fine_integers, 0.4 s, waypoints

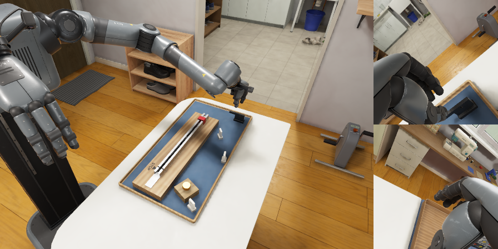R 503 -52 1236, 0 0 -100, 100 0 0, 96, tips 17 -13 122, 29 106 123, 6 107 125, -18 107 121. L 506 658 912, -2 5 -100, 13 -99 -5, 18, tips 17 -30 124, 25 -64 125, 6 -63 124, -13 -40 67. Base. Camera 908 -149 1541, -49 58 -65, 76 65 0
50318,-5193,123573,22204,22206,3,9600,1686,-1271,12193,2906,10596,12349,560,10700,12461,-1797,10679,12108,50611,65754,91190,-30830,-2074,273,1751,1656,-2976,12372,2505,-6409,12491,560,-6346,12438,-1310,-4021,6672,0,0,0

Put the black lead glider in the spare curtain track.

50316,-5187,123571,22207,22214,-5,9600,1682,-1267,12195,2905,10594,12350,560,10698,12462,-1797,10677,12109,51169,66884,84064,-30662,-2971,243,1752,1669,-2983,12373,2458,-6356,12415,560,-6362,12445,-1314,-4029,6715,-2,0,0
